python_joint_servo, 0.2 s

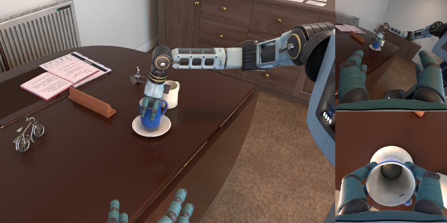R joints -2 57 7 86 -124 78 -83, 447 -539 88, 24 -5 -97, -23 -97 -1, 54, tips 19 -35 130, 19 35 131, -19 42 131, -19 -42 131. L joints 45 20 -29 64 -59 94 -149, 504 44 296, -31 -95 -7, -89 27 38, 112, tips 19 66 131, 19 -66 131, -19 -66 131, -19 66 131. Torso joints 719. Camera 530 383 764, -13 -79 -60, -99 16 0
right.servo_j([-0.035, 0.994, 0.120, 1.506, -2.170, 1.355, -1.455])
right.gripper.move(0.054)
right.move_thumb(0.019, -0.035, 0.130)
right.move_index(0.019, 0.035, 0.131)
right.move_middle(-0.019, 0.042, 0.131)
right.move_ring(-0.019, -0.042, 0.131)
left.servo_j([0.786, 0.351, -0.507, 1.108, -1.034, 1.640, -2.603])
left.gripper.move(0.112)
left.move_thumb(0.019, 0.066, 0.131)
left.move_index(0.019, -0.066, 0.131)
left.move_middle(-0.019, -0.066, 0.131)
left.move_ring(-0.019, 0.066, 0.131)
torso.move(0.719)

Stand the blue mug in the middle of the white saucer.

right.servo_j([-0.025, 0.993, 0.109, 1.497, -2.170, 1.360, -1.457])
right.gripper.move(0.039)
right.move_thumb(0.019, -0.025, 0.129)
right.move_index(0.019, 0.018, 0.129)
right.move_middle(-0.019, 0.016, 0.127)
right.move_ring(-0.019, -0.017, 0.127)
